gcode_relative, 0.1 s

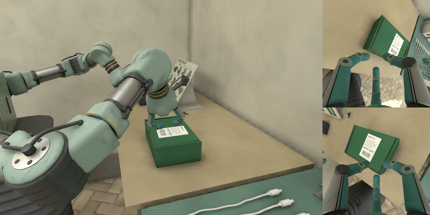R 575 -299 181, 40 44 -80, -26 -79 -56, 39, tips 0 -28 146, 23 14 146, -24 15 147. L 567 -25 180, 43 -39 -81, 59 -56 58, 37, tips 0 26 147, 23 -13 147, -22 -13 146. Base. Camera 295 -828 441, 41 84 -34, 89 -45 -3

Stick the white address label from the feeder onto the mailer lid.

T1 G91 G1 X-1.3 Y-4.4 Z1.4 A0.0 B0.0 C0.0 S38.2
T1 M100 (index) 0.4 -1.3 0.1
T1 M100 (middle) 1.2 -1.0 0.2
T2 G91 G1 X-0.3 Y1.2 Z1.1
